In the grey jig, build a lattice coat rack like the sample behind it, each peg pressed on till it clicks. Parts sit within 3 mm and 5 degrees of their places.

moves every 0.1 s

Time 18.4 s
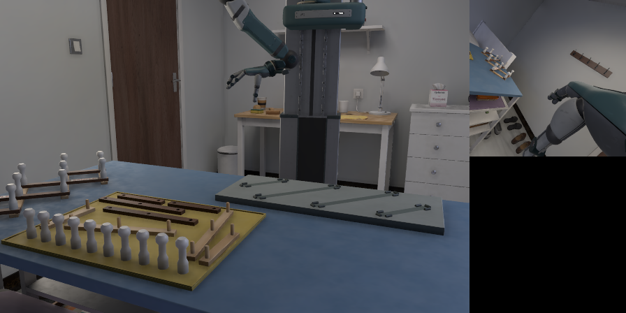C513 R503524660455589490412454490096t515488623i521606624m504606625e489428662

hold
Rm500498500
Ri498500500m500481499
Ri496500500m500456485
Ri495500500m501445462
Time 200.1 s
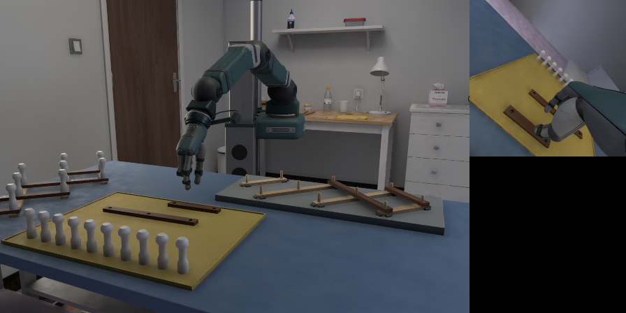C513 R469567485500600500460500408018t515524625i515570625m506543574e511490591

R500512500
R500506500
R500502500
hold
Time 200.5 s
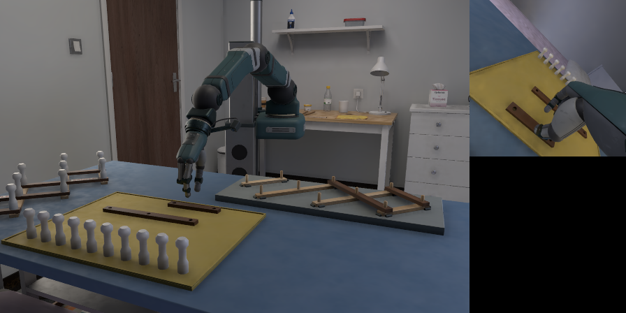C513 R469570485500600500460500408018t515524625i515570625m506543574e511491591

hold
R500505500
R500511500
R500515500
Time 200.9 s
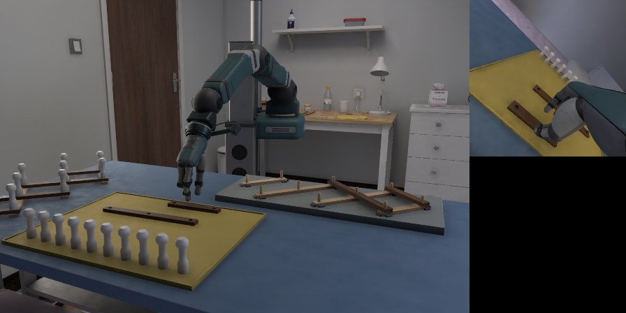C513 R469573485500600500460500408018t515524625i515570625m506543574e511492590

R500516500
R500514500
R499511500t500506500i500495500
R500508500i500490500
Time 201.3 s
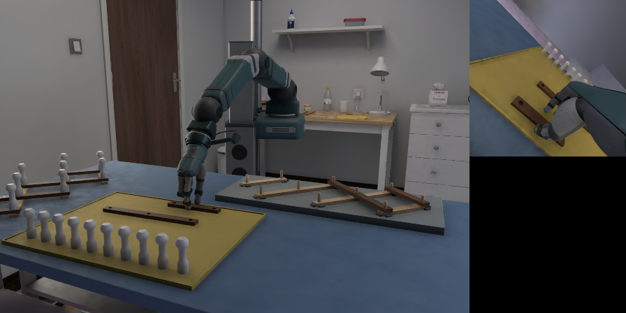C513 R469579485500600500460500408014t515527625i515567625m506543574e511495589

R500506500t500506500i500493500
R500503500t500505500i500495500
Rt500502499i500499499
Rt501506498i501495498m500500499
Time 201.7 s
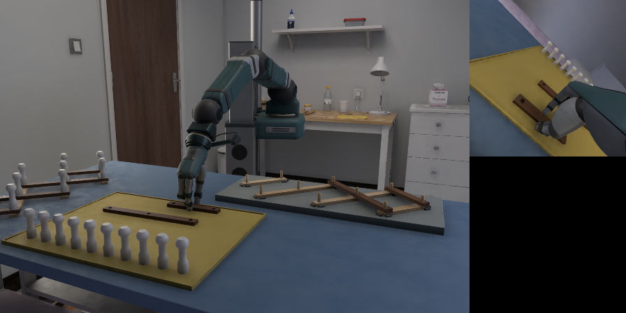C513 R469579485500600500460500408009t515529625i515562625m506543574e511496589

R500502500m500500497
hold
Rt500505499m500500497
R500499500m500500497
R500496500m500500497
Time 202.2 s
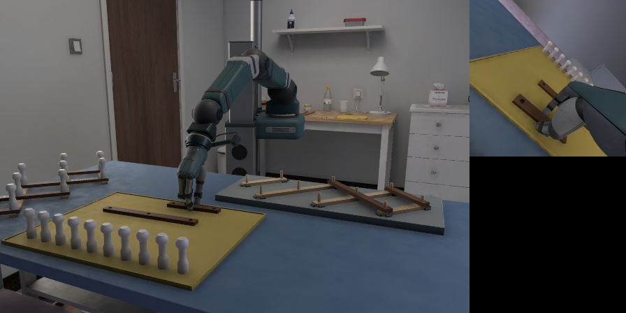C513 R469579485500600500460500408008t515530624i516561625m506544570e511496589

R500493500m500500497
R500491500
R500489500
R500487500
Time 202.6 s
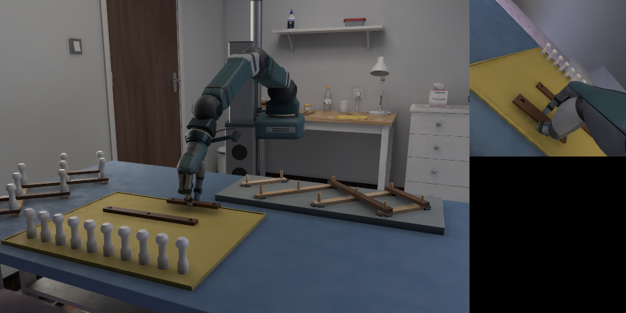C513 R469576485500600500460500408008t515530624i516561625m506544567e511494590

R500484500
R500481500
R501474501
R502468503
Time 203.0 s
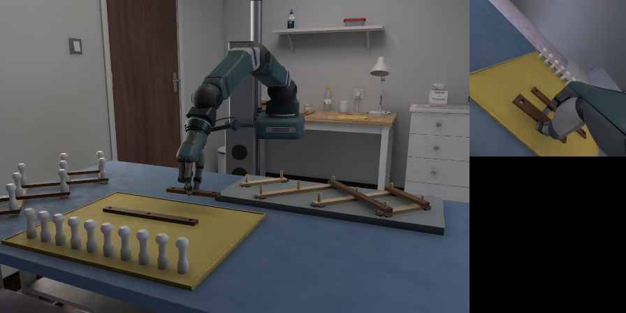C513 R469568485500600500460500408008t515530624i516561625m506544567e511490591

R504466507
R507467511
R510475514
R511484515
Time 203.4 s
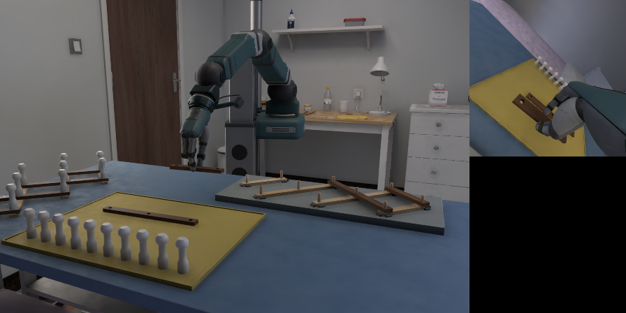C513 R472555489500600499460499408008t515530624i516561625m506544567e514479596

R510493513
R507497510
R504499505501499500500
R501500502
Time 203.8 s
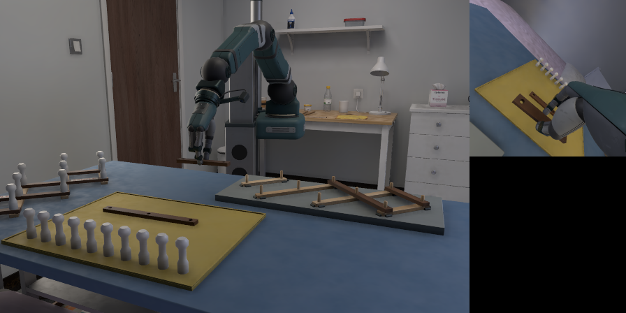C513 R475553494500600500461500408008t515530624i516561625m506544567e516473599

hold
hold
hold
B503500497
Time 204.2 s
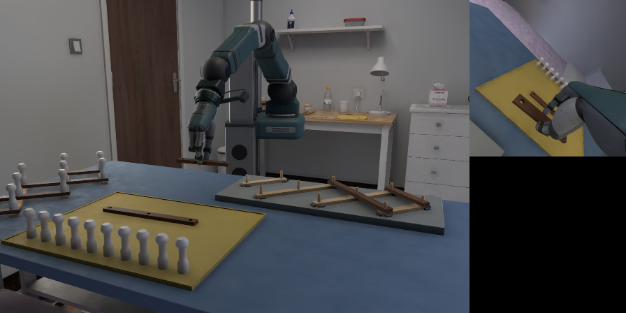C513 R475553494500600500461500408008t515530624i516561625m506544567e516473599

B509500493
B516500488
Rt501505499 B523500483
B530499478
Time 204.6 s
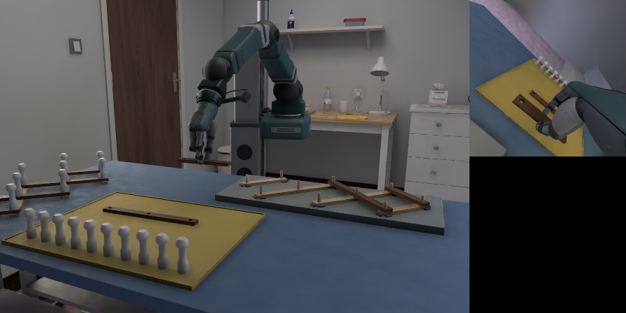C513 R475553495500600500457500409008t515530624i516562625m506544567e520473599

B537499473
R500499500 B542499470
B547499467
B553498461
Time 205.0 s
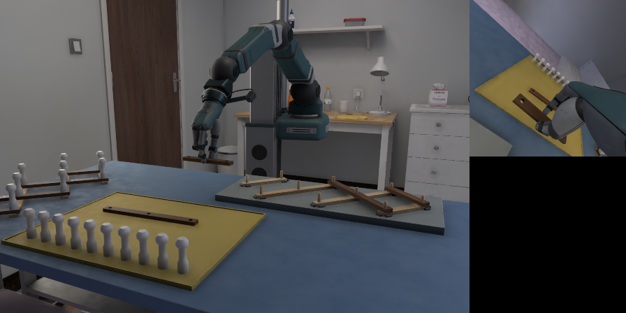C513 R478553497500600500449500414008t515530624i516562625m506544567e531473597

R500500500 B558498457
R500500500 B562497455
B566497453
R499500501499501500500 B568497450
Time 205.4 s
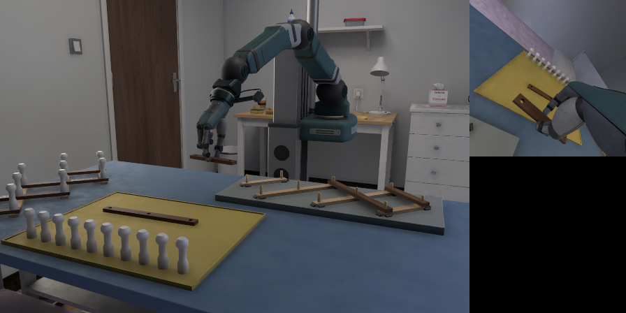C513 R481553501500600500438500422008t515530624i516562625m506544567e547473592

B571497449
R500500500500500500500 B573496446
B575496445
B576496445
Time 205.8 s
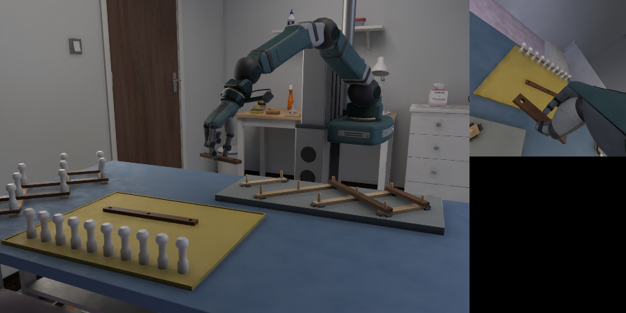C513 R486553504500600500426500433008t515530624i516562625m506544567e565473584

B575496447
B574496446
B573496448
B571496449
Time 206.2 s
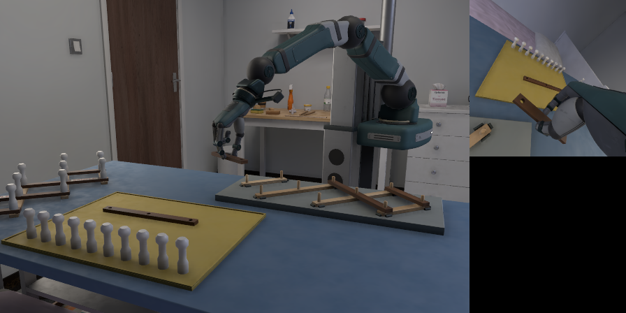C513 R491553507500600500416500446008t515530624i516562625m506544567e582473573

B569497450
B565497453
B562497455
B558497458
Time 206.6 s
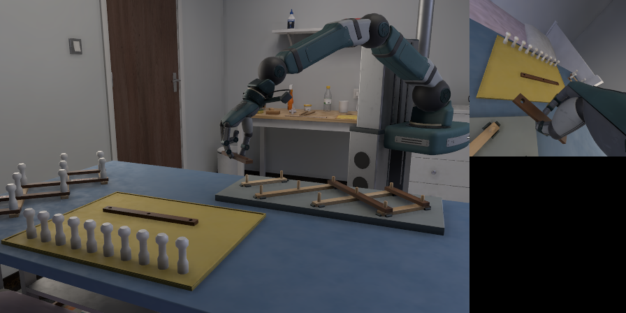C513 R496553508500600500409500458008t515530624i516562625m506544567e596473561

B554498463
B548498467
R500500500 B542498470
B536499473
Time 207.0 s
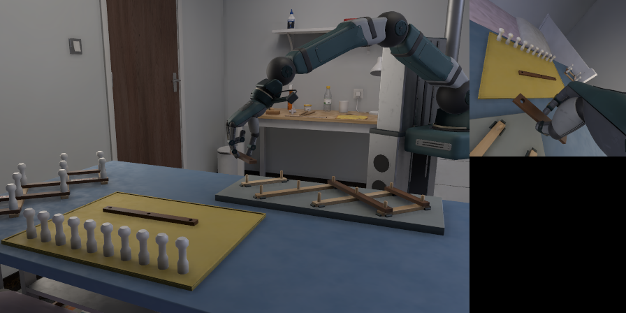C513 R500553509500600500406500467008t515530624i516562625m506544567e605473550

B530499479
B523499484
R500500500 B517499488
B510499493
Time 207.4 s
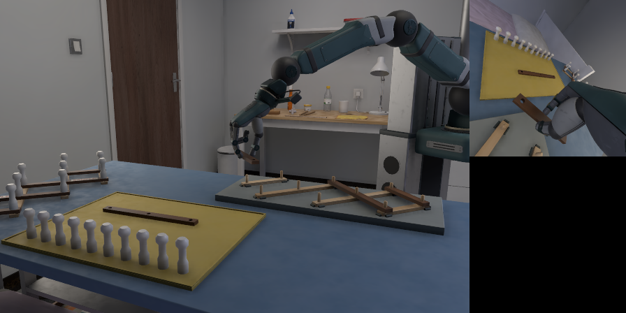C513 R502553508500600500404500471008t515530624i516562625m506544567e609473544

hold
hold
hold
hold
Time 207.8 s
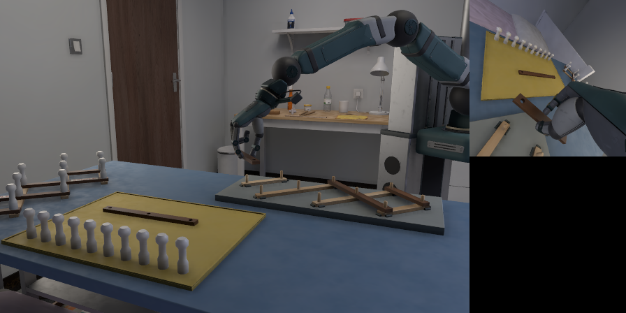C513 R502553508500600500404500471008t515530624i516562625m506544567e610473544

hold
hold
hold
hold
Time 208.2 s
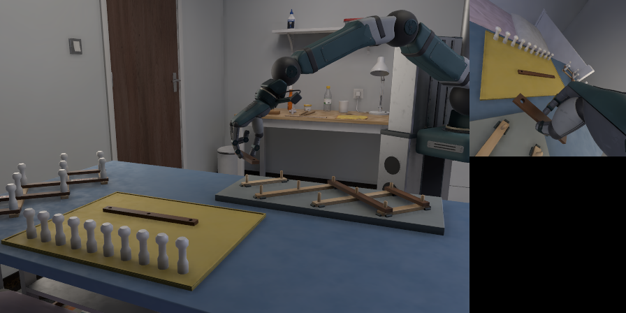C513 R502553508500600500404500472008t515530624i516562625m506544567e609473544

R506502505500501500500 B500500500
R511507510500501499500
R512515511500502499500
R510524509
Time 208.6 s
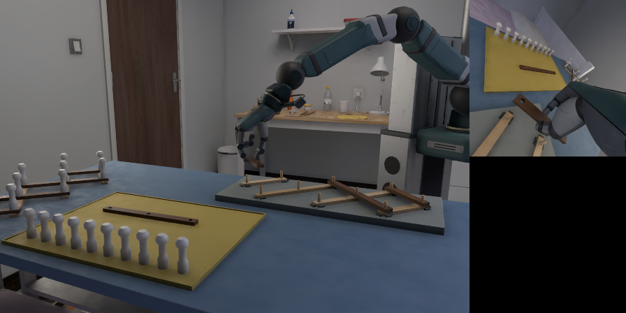C513 R506557512501600500404501473008t515530624i516562625m506544567e611470545

R506525505
R503522502
R501517501
R500511500
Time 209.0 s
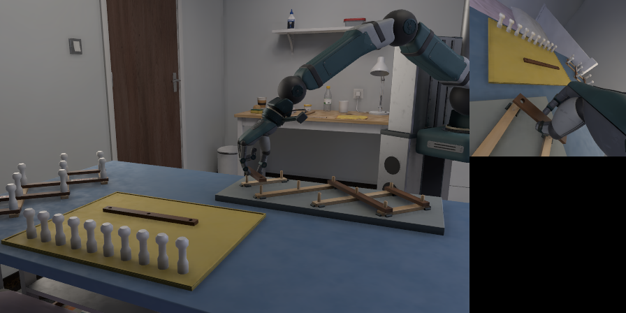C513 R507566513501600500404501474008t515530624i516562625m506544567e609472545

R500504500
R500501500
hold
hold
R500502500501499499500
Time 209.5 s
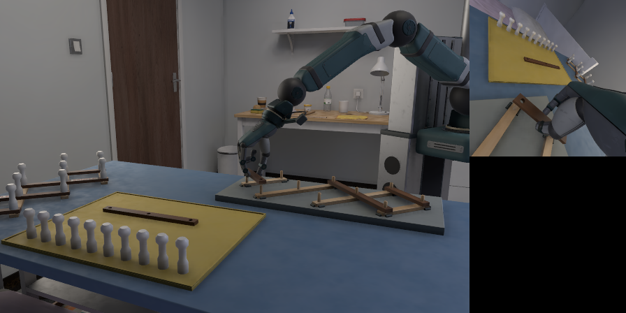C513 R507567513501600500404501473008t515530624i516562625m506544567e609473545

R500505500
R500506500
R500504500
R501502500
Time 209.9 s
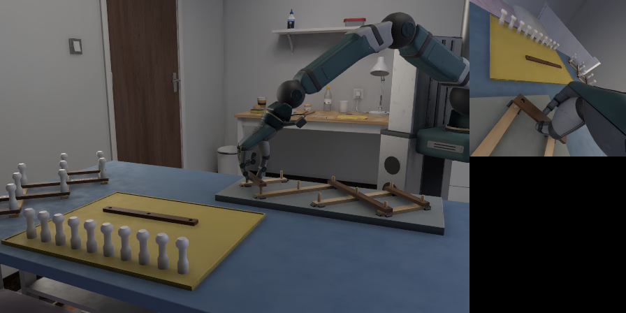C513 R507569513502600501404502473008t515530624i516562625m506544567e608474545

R501502500
R501502500
R500502501
R499502500
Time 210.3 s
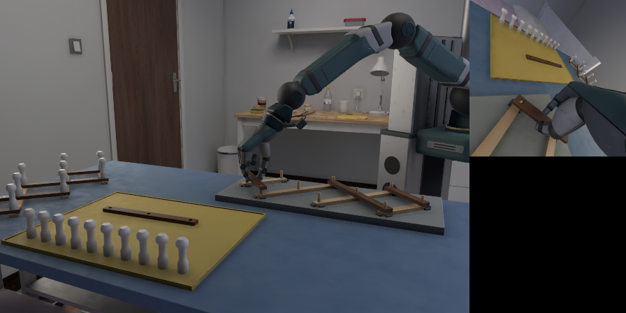C513 R507570513502600501404502473008t516530624i516562625m506544567e608474545

hold
hold
R500500500
hold
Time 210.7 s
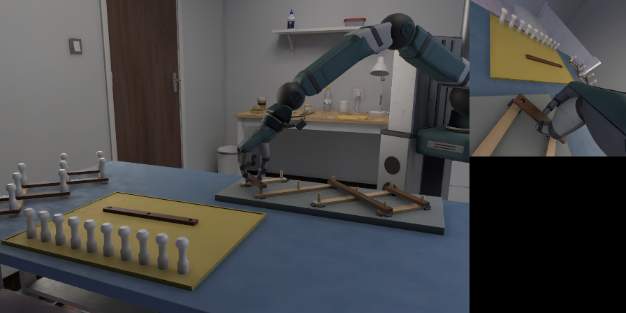C513 R507570513502600501404502473008t516530624i516562625m506544567e608475545

hold
R500502500
R500504500
R500505500
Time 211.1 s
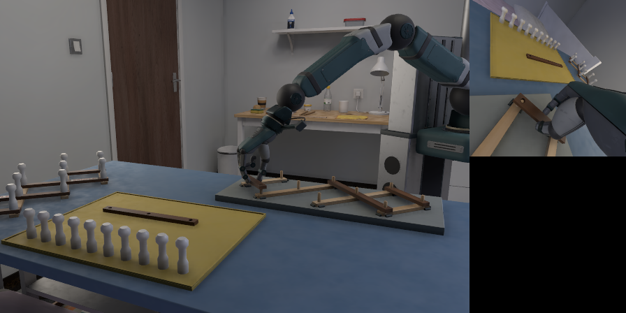C513 R507571513502600501404502473008t516530624i516562625m506544567e608475545

R501505500
R501505501
R500505501
R499506501
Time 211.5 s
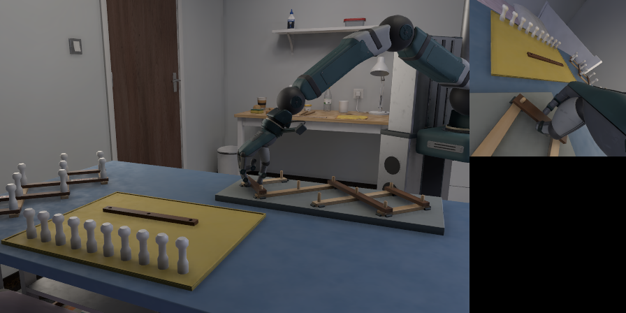C513 R507573513502600501404502473008t516530624i516562625m506544567e607476545

R499505501t501504499i500497500
R500503500t500501500i500499500
Rt500499500i500501500
Rt500497500i500503500
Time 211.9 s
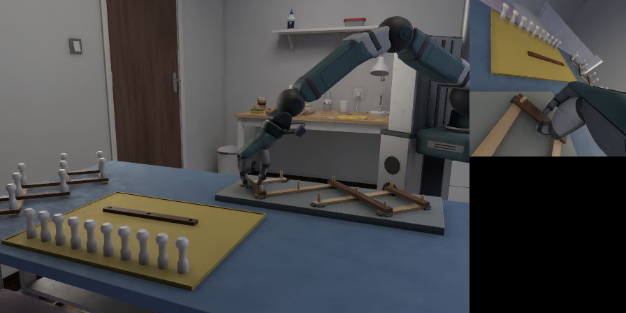C513 R507574513502600501404502473009t516529625i516563625m506544567e607477544

Rt500495500i500505500
hold
Ri500503500m500500502
Ri500502500m500501504
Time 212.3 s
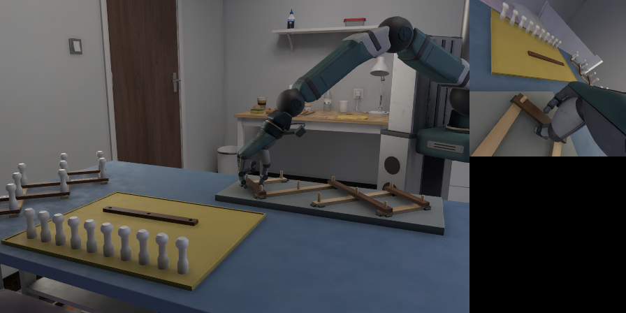C513 R507574513502600501404502473016t516525625i516567625m506543568e607477544

R500498500i499502500
R500490500m500501503
R500480500t500499500m500500502
R499471500m500500502
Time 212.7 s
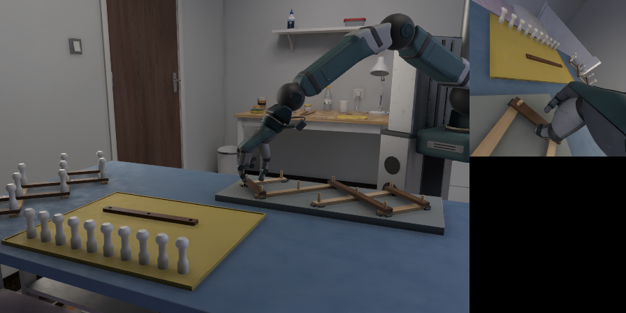C513 R507569513502600501404502473018t516524625i515569625m506544572e608475545

R497465498499501500500m500500502
R492464493498502500500
R486467487497503500500m500500502
R483478484496504500500
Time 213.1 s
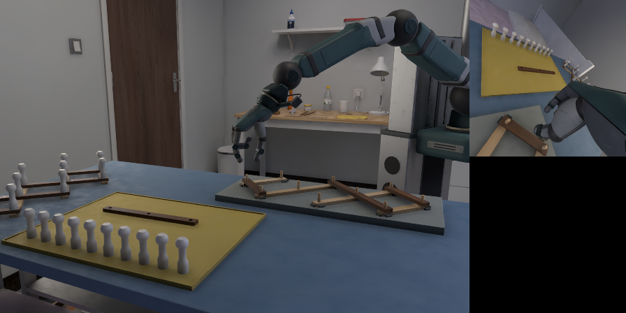C513 R503555509502600497403501476018t515524624i515569625m507544574e610472545

R483488484496504500500
R487496487497503501500
R491498491497502501500
R495499496
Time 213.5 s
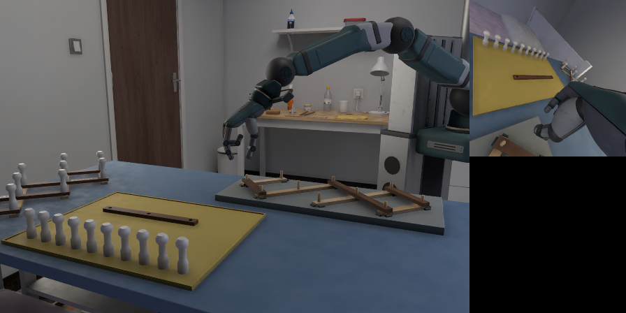C513 R498553504501600493402500480018t515524624i515569625m507544574e607478543

hold
R500500500500500500500
hold
B499500501
B492500509
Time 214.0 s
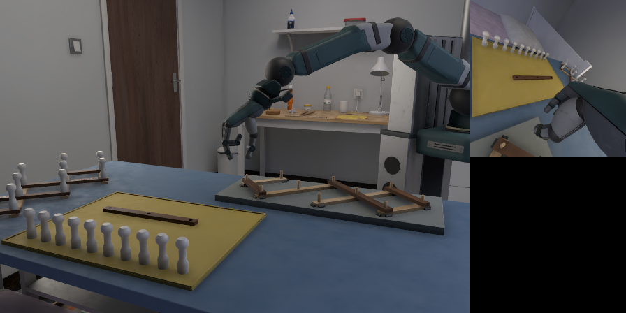C513 R498553504501600493402500480018t515524624i515569625m507544574e606478542

B479500524
R500501500 B465499542
B453498555
R500500499 B445497564
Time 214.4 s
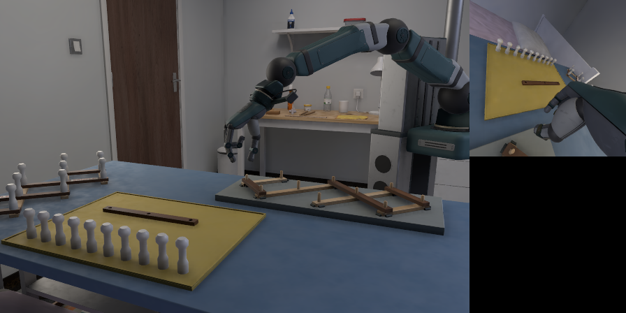C513 R500553496502600493405499469018t515524624i515569625m507544574e603478546

R500500499 B442497567
B443497566
B449497559
B460498548
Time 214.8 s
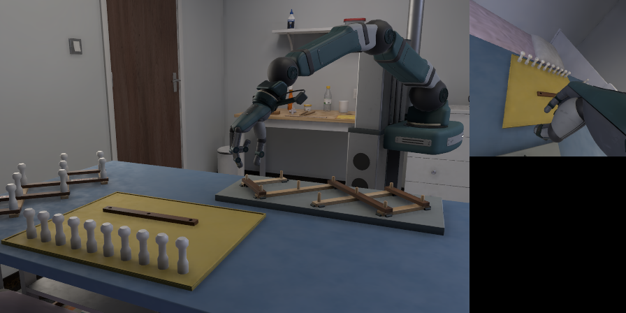C513 R503553484503600493413500452018t515524624i515569625m507544574e596478553

R500500500 B473499532
B487500514
R500499501 B495500505
B493500504
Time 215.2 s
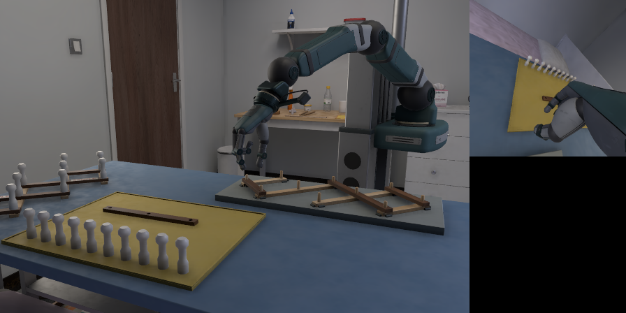C513 R505553480504600493415500447018t515524624i515569625m507544574e593478555

B485500509
B478499512
B471499515
B465499517
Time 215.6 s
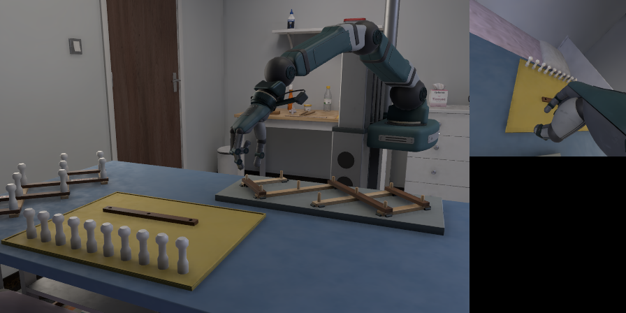C513 R503553481504600494417499444018t515524624i515569625m507544574e588478558

B458499519
B453499522
R500500499 B448499525
B443498529
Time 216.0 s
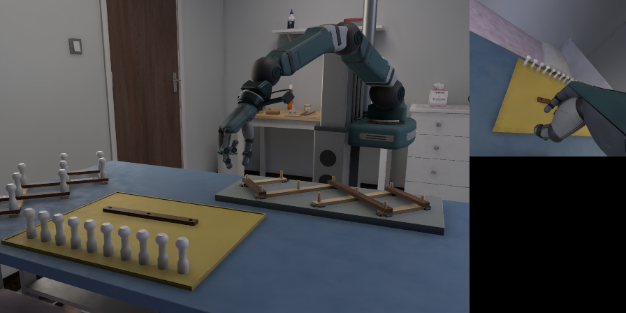C513 R495553483504600494421499439018t515524624i515569625m507544574e575478566

B438498532
B435498532
B432498533
R501500500 B429498536
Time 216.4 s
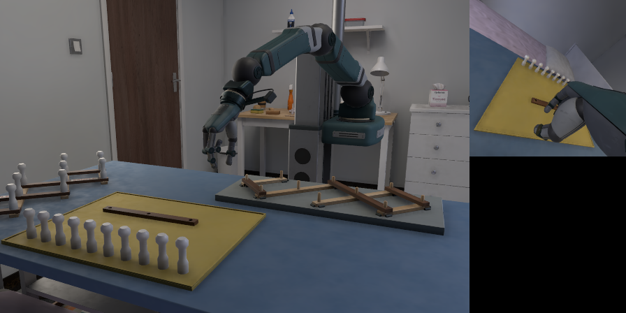C513 R486553485505600494428499431018t515524624i515569625m507544574e557478575

B427497537
B425497538
B425497538
B425497536
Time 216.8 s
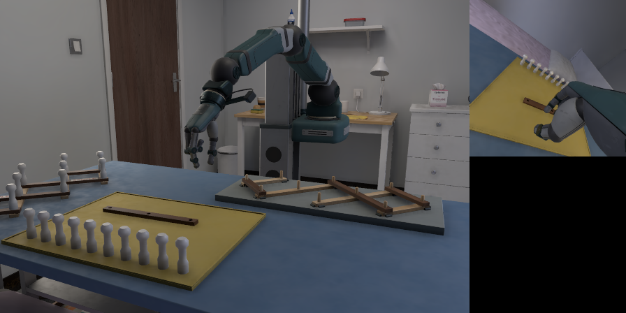C513 R474553486505600495436500423018t515524624i515569625m507544574e536478584

B425497537
B426497536
B428497536
B430497535
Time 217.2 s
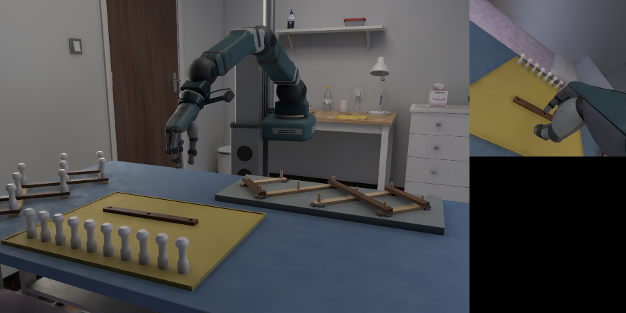C513 R463553486506600495445500417018t515524624i515569625m507544574e513478590

B433498533
B437498530
B441498529
B446498527
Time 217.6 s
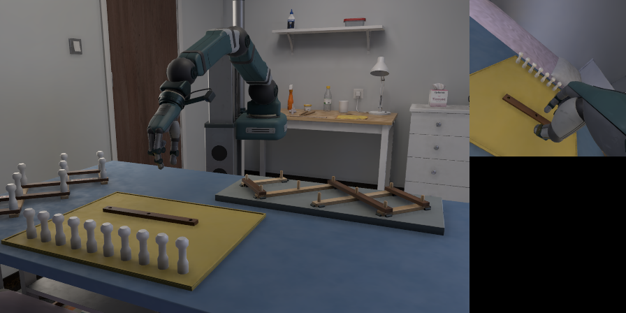C513 R454553485507600496453500412018t515524624i515569625m507544574e493478593

B450499524
B456499520
R500500500 B461499518
R500500500 B468499515
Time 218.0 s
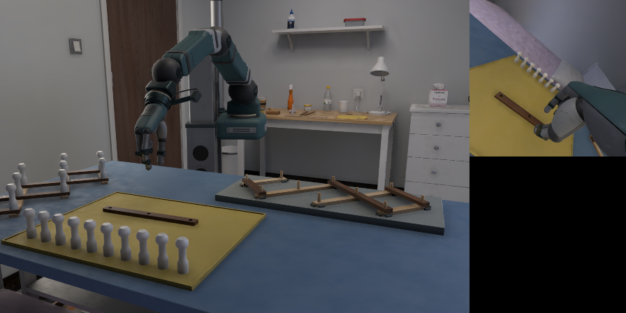C513 R447553483507600496459500409018t515524624i515569625m507544574e479478594

B474499511
B481500508
B487500505
hold
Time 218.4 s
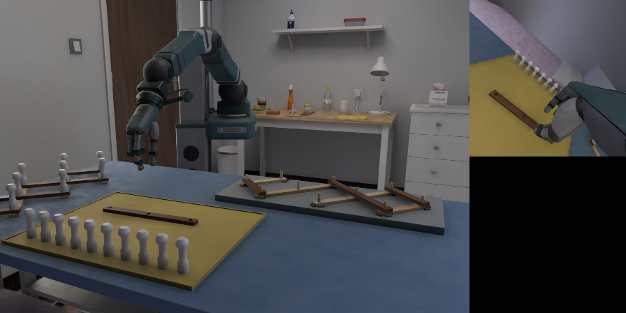C513 R442553482507600497462500408018t515524624i515569625m507544574e472478594

hold
hold
R500500500
hold
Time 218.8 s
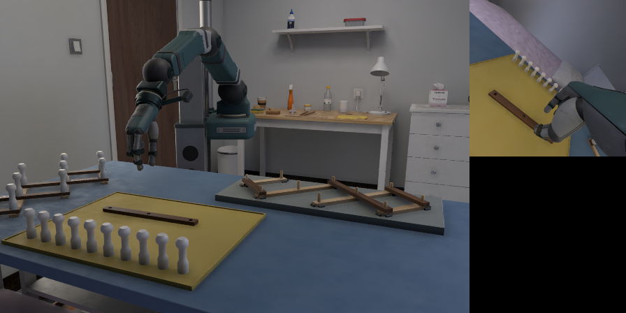C513 R442553482507600497462500408018t515524624i515569625m507544574e471478594

hold
hold
hold
hold
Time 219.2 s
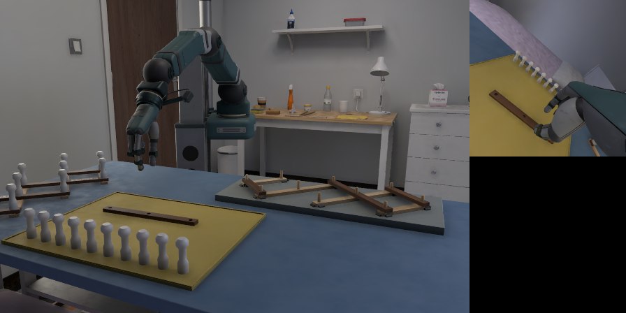C513 R443553482507600497462500408018t515524624i515569625m507544574e472478594

R501502489500499500500
R503506479
R504518475500499500500
R504528479500499500500
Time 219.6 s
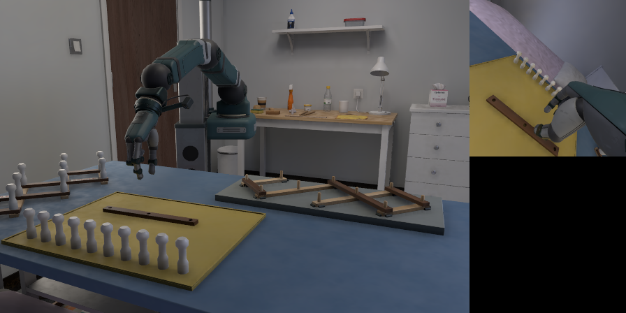C513 R444558474507600497463500407018t515524624i515569625m507544574e471488589

R502532487
R501530495
R500522499
R500514500
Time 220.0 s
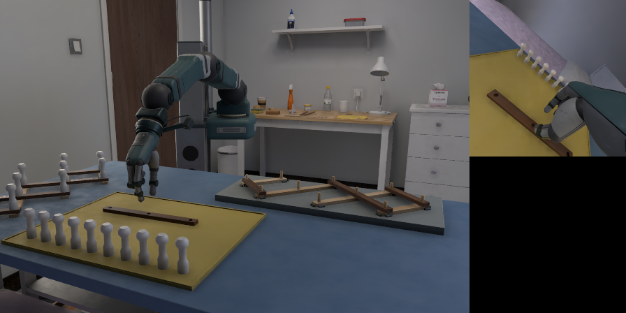C513 R444569472507600497464500407018t515524624i515569625m507544574e471498585

R500507500
hold
hold
hold
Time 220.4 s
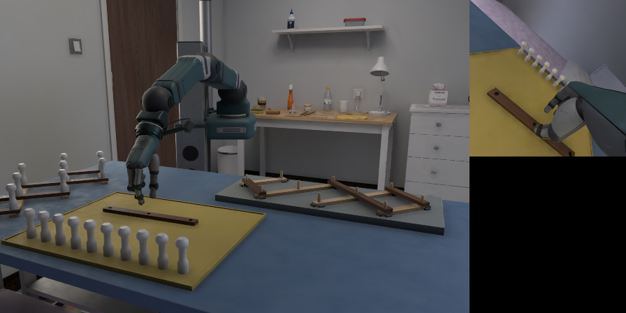C513 R444570472507600497464500407018t515524624i515569625m507544574e471499585

R500506500
R500512500
R500515500
R500515500
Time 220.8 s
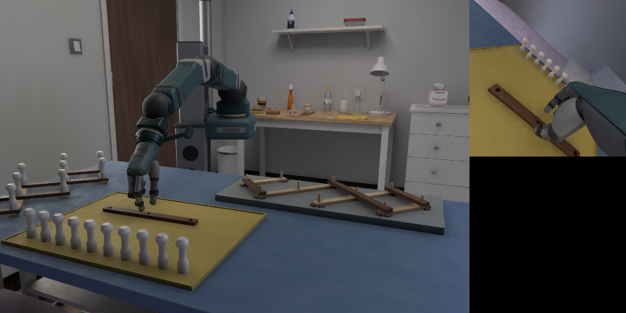C513 R444575472507600497464500407018t515524624i515569625m507544574e471500585

R500514501
R500511500t499505500i500495500
R500508500t500505500i501490500
R500506500t500505500i500495500
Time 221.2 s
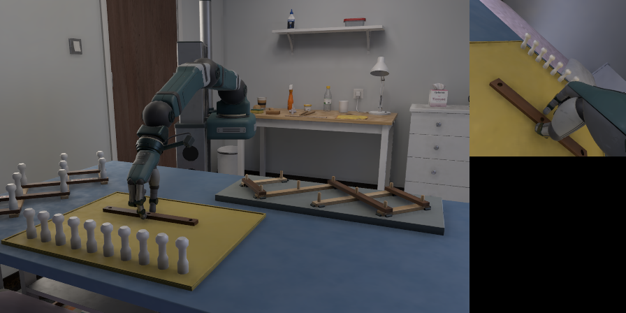C513 R444579472507600497464500407011t515528625i515563625m507544574e471503584

Rt500505500i500495500
R500501500t500505500i500497500
Rt500501500i500499500
Rt500504498i501495498m500499499
Rt500505498m500500497
